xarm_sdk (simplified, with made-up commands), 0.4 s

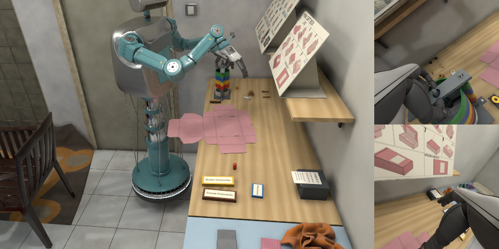R 612 -133 406, 22 21 -95, 72 -70 2, 96, tips 15 -17 120, 21 110 123, 4 111 122. L 378 378 199, 3 -14 -99, -96 -28 1, 15, tips 17 -26 107, 18 -66 108, 6 -45 62. Base. Camera 935 -1541 988, -35 78 -53, 92 38 -5
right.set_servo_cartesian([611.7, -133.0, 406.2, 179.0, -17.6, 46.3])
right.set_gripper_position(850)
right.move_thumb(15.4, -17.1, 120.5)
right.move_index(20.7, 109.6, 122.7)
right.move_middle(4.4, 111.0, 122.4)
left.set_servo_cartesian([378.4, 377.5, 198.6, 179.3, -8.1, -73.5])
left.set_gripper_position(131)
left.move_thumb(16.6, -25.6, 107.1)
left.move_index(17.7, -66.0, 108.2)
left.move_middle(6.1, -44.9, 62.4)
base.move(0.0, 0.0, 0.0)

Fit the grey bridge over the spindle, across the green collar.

right.set_servo_cartesian([611.6, -133.0, 406.2, 179.0, -17.6, 46.3])
right.move_thumb(15.4, -17.3, 120.4)
right.move_index(21.1, 110.6, 121.0)
left.set_servo_cartesian([378.0, 377.4, 194.9, 179.2, -8.0, -73.5])
left.set_gripper_position(1)
left.move_thumb(16.6, -34.5, 103.1)
left.move_index(19.4, -54.8, 103.5)
left.move_middle(6.2, -44.9, 62.3)
